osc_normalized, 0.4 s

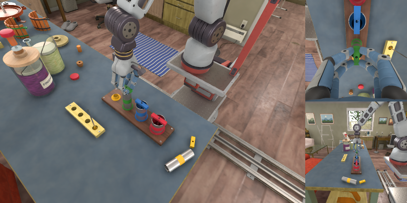R 718 -96 147, 0 -2 -100, 100 4 0, 11, tips 18 -12 146, 18 15 146, -18 14 146, -18 -13 146. Camera 1034 262 623, -52 -37 -77, -64 77 6

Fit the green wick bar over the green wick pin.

[0.001, 0.000, -0.056, 0.000, 0.000, 0.000, 1.00, 0.000, 0.000, 0.000, 0.000, 0.000, 0.000, 0.000, 0.000, 0.000, 0.000, 0.000, 0.000]
